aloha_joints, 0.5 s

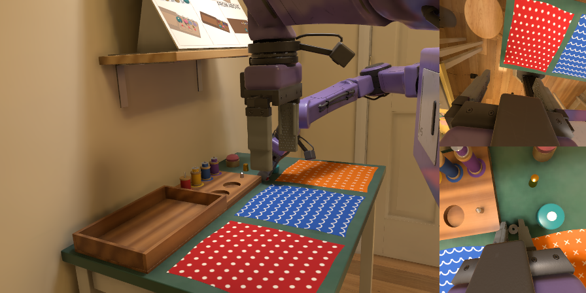R joints 85 70 81 126 -105 -82 98, 502 -266 20, 49 -8 -87, -17 -99 0, 24. L joints 157 66 49 128 -20 -115 83, 360 250 232, 0 0 -100, -17 -99 0, 94. Torso joints 646. Base. Camera 252 758 373, 34 -91 -24, -94 -34 -5
[2.739, 1.154, 0.857, 2.232, -0.347, -2.015, 1.440, 1.00, 1.487, 1.219, 1.406, 2.194, -1.835, -1.436, 1.709, 0.26, 0.646, 0.000, 0.000, 0.000]

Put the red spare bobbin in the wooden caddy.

[2.738, 1.154, 0.857, 2.232, -0.347, -2.015, 1.440, 1.00, 1.483, 1.217, 1.402, 2.192, -1.844, -1.431, 1.711, 0.23, 0.646, 0.000, 0.000, 0.000]
